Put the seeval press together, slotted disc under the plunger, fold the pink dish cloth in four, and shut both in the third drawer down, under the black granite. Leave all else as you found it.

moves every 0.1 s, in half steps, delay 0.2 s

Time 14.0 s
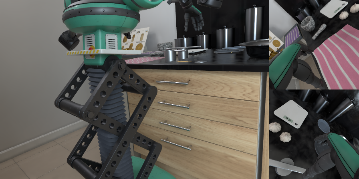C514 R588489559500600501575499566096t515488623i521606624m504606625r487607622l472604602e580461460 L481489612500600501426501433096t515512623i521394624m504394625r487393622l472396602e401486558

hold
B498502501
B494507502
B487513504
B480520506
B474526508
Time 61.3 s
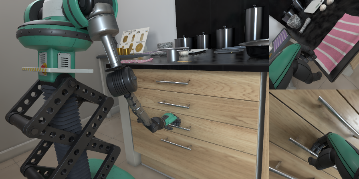C514 R542620511543579544555439557015t515531624i521562625m504560625r487560621l472562609e484533428 L457506605500600500410500455042t515482624i521425626m504425625r487423621l472422609e362495573

Rt500504500i500496500m500495500r500495500l500496500
Rt500504500i500496500m500495500r501500500l501496500
Rt500504500i500496500l501496500
Rt500501500i500495500l501500500
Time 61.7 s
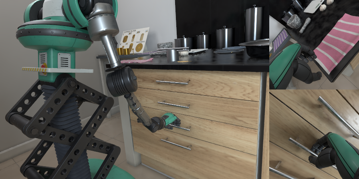C514 R542620511543579544555439557005t515535624i521557625m504554625r487555622l472557609e484533428 L457506605500600500410500455042t515482624i521425626m504425625r487423621l472422609e362495573

Rr500499500
Rt501513496i500495498m500496498r500498499l500499500
Rt503525489i499489494m501493496r500497499
Rt504533484i499484492m501491495r500495498l500498499
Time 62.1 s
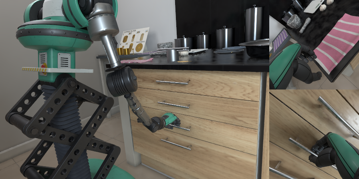C514 R542620511543579544555439557001t515536625i521554626m504551626r488556622l473557609e484533428 L457506605500600500410500455042t515482624i521425626m504425625r487423621l472422609e362495573

Rt504530484l501496499
Rt503529486m500492496
Ri493486493l500496499
Ri492486493m500494497r501497499
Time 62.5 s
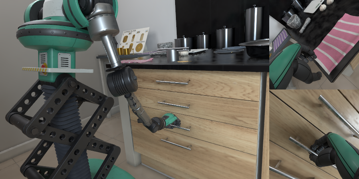C514 R542620511543579544555439557000t516541623i527551624m505549624r488554621l473557609e484533428 L457506605500600500410500455042t515482624i521425626m504425625r487423621l472422609e362495573

Rl500496499
R497494498
R490494490
R479494481t504528486i495484492r500496498l502495499
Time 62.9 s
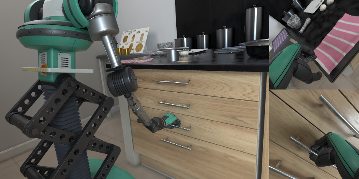C514 R542620511543579544554439557000t515541623i524552624m503548624r488554621l472557609e484533428 L457506605500600500410500455042t515482624i521425626m504425625r487423621l472422609e362495573

R473494472
R465494463t504528485i495485493m502492495l501496499
R451494448502500501500e466496447
R441494437
